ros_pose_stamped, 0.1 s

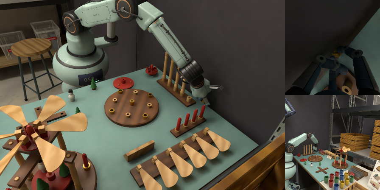R 555 399 825, 0 61 -79, 0 -79 -61, 31, tips 0 28 102, 18 11 147, -19 11 146. Base. Camera 1016 -296 1432, -65 44 -62, 54 84 4
pose: {position: {x: 0.5546, y: 0.3988, z: 0.8250}, orientation: {x: -0.946, y: -0.001, z: -0.002, w: 0.323}}
gripper: {position: 0.0313}
thumb: {thumb_x: 0.0000, thumb_y: 0.0281, thumb_z: 0.1024}
index: {index_x: 0.0182, index_y: 0.0110, index_z: 0.1469}
middle: {middle_x: -0.0187, middle_y: 0.0108, middle_z: 0.1465}
base: {forward: 0.0000, left: 0.0000, turn_left: 0.000}

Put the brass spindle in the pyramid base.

pose: {position: {x: 0.5547, y: 0.3988, z: 0.8252}, orientation: {x: -0.946, y: -0.001, z: -0.003, w: 0.323}}
gripper: {position: 0.0302}
thumb: {thumb_x: 0.0000, thumb_y: 0.0280, thumb_z: 0.1022}
index: {index_x: 0.0157, index_y: 0.0094, index_z: 0.1475}
middle: {middle_x: -0.0162, middle_y: 0.0093, middle_z: 0.1470}
base: {forward: -0.0002, left: 0.0001, turn_left: 0.000}
